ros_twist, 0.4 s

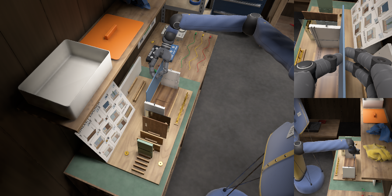R 863 -338 283, 2 71 -70, 100 2 5, 0, tips 0 -10 176, 15 10 178, -15 10 177. Base. Camera 467 570 1332, 28 -54 -79, -90 -44 -1

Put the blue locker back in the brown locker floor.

twist: {linear: {x: 0.000, y: 0.000, z: -0.025}, angular: {x: 0.00, y: 0.00, z: 0.00}}
gripper: {position: 0.000}
thumb: {thumb_x: 0.000, thumb_y: 0.000, thumb_z: 0.000}
index: {index_x: 0.000, index_y: 0.000, index_z: 0.000}
middle: {middle_x: 0.000, middle_y: 0.000, middle_z: 0.000}
cmd_vel: {linear: {x: 0.000, y: 0.000}, angular: {z: 0.000}}
